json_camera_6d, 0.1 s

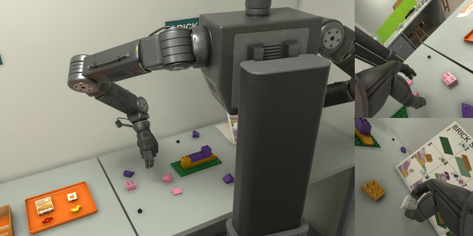R 419 68 1464, 4 89 46, -66 -33 68, 26, tips 12 19 104, 21 57 105, 6 58 105, -8 34 51, -18 33 46. L -116 159 1255, 4 88 46, -41 -41 81, 55, tips 12 -6 104, 20 -73 105, 6 -73 105, -8 -34 55, -18 -33 50. Base. Camera 817, -3 -89 -46
{"right": {"position": [0.419, 0.068, 1.464], "rotation": [-0.751, 0.329, -0.573, -0.660, -0.327, 0.677], "gripper": 0.026, "thumb": [0.012, 0.019, 0.104], "index": [0.021, 0.057, 0.105], "middle": [0.006, 0.058, 0.105], "ring": [-0.008, 0.034, 0.051], "little": [-0.018, 0.033, 0.046]}, "left": {"position": [-0.116, 0.159, 1.255], "rotation": [-0.909, 0.226, -0.350, -0.415, -0.408, 0.813], "gripper": 0.055, "thumb": [0.012, -0.006, 0.104], "index": [0.020, -0.073, 0.105], "middle": [0.006, -0.073, 0.105], "ring": [-0.008, -0.034, 0.055], "little": [-0.018, -0.033, 0.050]}, "base": [0.000, 0.000, 0.000]}

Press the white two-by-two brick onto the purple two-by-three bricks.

{"right": {"position": [0.357, 0.057, 1.434], "rotation": [-0.773, 0.317, -0.549, -0.634, -0.354, 0.688], "gripper": 0.011, "thumb": [0.015, 0.049, 0.093], "index": [0.018, 0.041, 0.100], "middle": [0.005, 0.045, 0.100], "ring": [-0.008, 0.034, 0.050], "little": [-0.018, 0.033, 0.045]}, "left": {"position": [-0.166, 0.192, 1.241], "rotation": [-0.913, 0.215, -0.347, -0.407, -0.411, 0.816], "gripper": 0.055, "thumb": [0.012, -0.005, 0.104], "index": [0.020, -0.073, 0.105], "middle": [0.006, -0.073, 0.105], "ring": [-0.008, -0.034, 0.055], "little": [-0.018, -0.033, 0.050]}, "base": [0.000, 0.000, 0.000]}
